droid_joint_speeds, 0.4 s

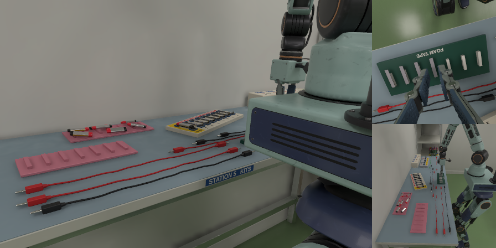R joints 39 28 -4 128 5 24 -46, 311 -248 70, 0 1 -100, 0 100 1, 20. Torso joints 399. Base. Camera -188 500 284, 77 -58 -27, -60 -80 4

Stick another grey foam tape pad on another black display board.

[0.01, 0.01, 0.00, 0.00, 0.00, -0.01, -0.01, 0.86, 0.000, 0.000, 0.000, 0.000]
